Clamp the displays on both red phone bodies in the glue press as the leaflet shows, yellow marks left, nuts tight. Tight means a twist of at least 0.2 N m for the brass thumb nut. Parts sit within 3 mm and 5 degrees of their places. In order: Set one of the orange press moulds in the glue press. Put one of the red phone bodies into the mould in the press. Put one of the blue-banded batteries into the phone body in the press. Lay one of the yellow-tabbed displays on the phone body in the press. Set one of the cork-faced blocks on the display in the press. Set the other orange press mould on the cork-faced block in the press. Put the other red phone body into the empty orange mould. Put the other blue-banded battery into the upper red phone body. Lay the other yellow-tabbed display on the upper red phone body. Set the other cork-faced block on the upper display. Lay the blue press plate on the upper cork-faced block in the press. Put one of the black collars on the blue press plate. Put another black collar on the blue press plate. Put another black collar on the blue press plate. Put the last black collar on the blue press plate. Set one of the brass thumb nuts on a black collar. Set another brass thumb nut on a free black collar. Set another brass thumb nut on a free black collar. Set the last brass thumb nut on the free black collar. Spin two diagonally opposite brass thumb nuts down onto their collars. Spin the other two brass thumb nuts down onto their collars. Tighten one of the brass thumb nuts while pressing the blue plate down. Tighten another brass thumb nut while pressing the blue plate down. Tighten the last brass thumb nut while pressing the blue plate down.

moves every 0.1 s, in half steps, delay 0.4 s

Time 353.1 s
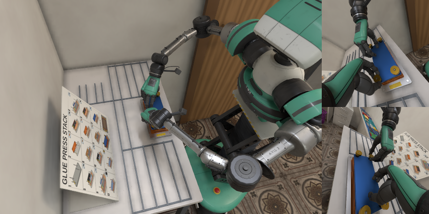C551 R499718432496599490463490408038t515521624i523573626m506573625r490540566l478539560e565664520 L502717398501600500535499406015t517469624i525438625m505441624r490459561l479460555e567658316

L498500502500520500500t498478492r499499499l500499499
L500500502500528500500m500507497
hold
L499500504500506500500t497477492i498513496m500508497r500499499
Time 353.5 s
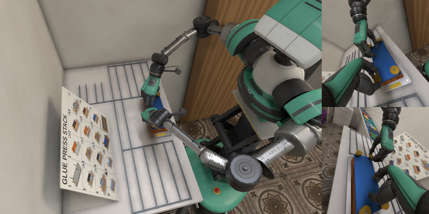C551 R500718432496599490463489408038t515520624i523573626m506573625r490540566l478539560e565664520 L502717398501600500533499406016t517469624i524437625m506441624r490459557l479459552e567659317

Lt497476491m500508496
hold
L500500502500506500500
Rt500502500 L500500502500518500500t496476492m500507497
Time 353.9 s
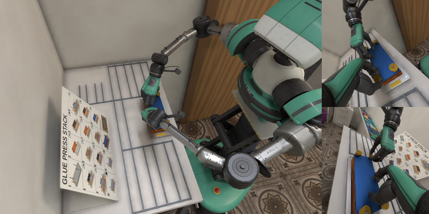C551 R499718432497599490463490408038t515521624i523573626m506573625r490540566l478539560e565664520 L502717398501600500521500402016t518469624i524437625m506441625r490458556l478458551e566660319

L500500502500526498500
L499500504500518498500
L501500504t494478492m501506497
Rt500502501 Lt494479492i498512496m501505498
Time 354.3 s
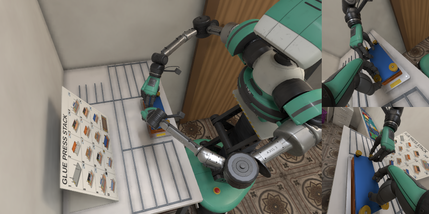C551 R499718432496599490463490408038t515521624i523573626m506573625r490540566l478539560e565664520 L502717398501600500517500402015t518469624i524437625m505441624r490457556l478458551e566660319

Lt493480492i498511496m501504498
L502500502500504500500t493481493
L502500502500516500500
L502500502500524498500t493478492
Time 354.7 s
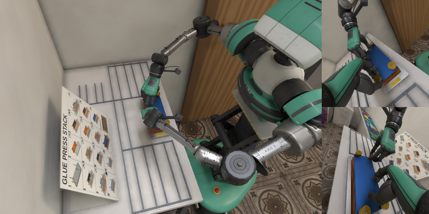C551 R499718432497599490463490408038t515520624i523573626m506573625r490540566l478539560e565664520 L502717398501600500508500400015t518469625i524437625m505442624r490457556l478458551e564661322

Rt500502500 L501500504500518498500t494477491i497513496m501506497
R502518500 Lt494476491
L502500502
Lt493476490
